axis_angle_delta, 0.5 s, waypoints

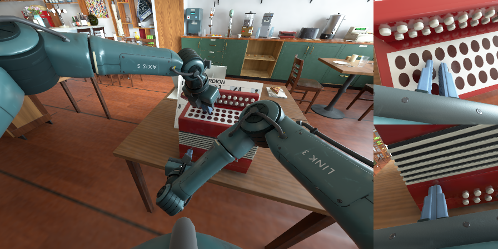R 479 -19 89, 94 -28 -21, -29 -96 -1, 0. L 557 -85 246, 39 -34 -86, -67 -74 -1, 12. Base. Head -1 38. Camera 111 0 520, 79 -1 -61, -2 -100 0

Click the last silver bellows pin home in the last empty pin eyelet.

right position: 2.0 -0.7 -0.1; rotation: 0.06 -0.33 -0.94 0.3
left position: 0.2 0.0 -1.9; rotation: 0.74 0.67 0.02 1.6; gripper: 1.2
base: 0.0 0.0 0.0
